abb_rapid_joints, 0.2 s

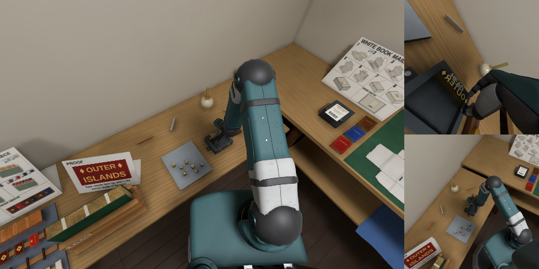R joints -4 59 114 -34 -31, 573 35 60, 15 -30 -94, 88 48 -1, 14, tips 15 27 125, 16 67 126, 6 44 70. Torso joints 785. Base. Head -2 58. Camera 9 171 923, 53 -2 -85, -3 -100 0
MoveAbsJ [-4.4,59.3,113.9,-33.9,-31.2], vmax, fine, tool0;
g_MoveTo 13.7;
Set_thumb [15.4,26.7,124.9];
Set_index [15.6,67.0,125.8];
Set_middle [6.4,43.8,70.4];
Set_torso [785.2];
Set_base [0.0,0.0,0.0];
Set_head [-1.9,57.9];

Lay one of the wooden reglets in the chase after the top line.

MoveAbsJ [-4.9,57.0,114.8,-32.5,-30.9], vmax, fine, tool0;
g_MoveTo 12.4;
Set_thumb [15.2,27.6,124.9];
Set_index [15.5,65.9,125.7];
Set_middle [6.4,43.9,71.8];
